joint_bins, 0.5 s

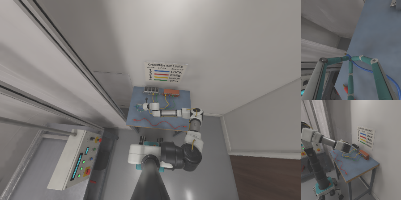R joints 61 27 -105 108 32 -28 -150, 471 202 67, 18 72 -66, -17 -64 -75, 9, tips 0 -14 199, 8 4 200, -8 4 199. Torso joints 505. Base. Camera 39 0 1150, 44 4 -89, 9 -100 0

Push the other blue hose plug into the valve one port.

101 133 150 130 92 121 146 0 128 128 128 128 128 128 128 128 128 128 128 128 128
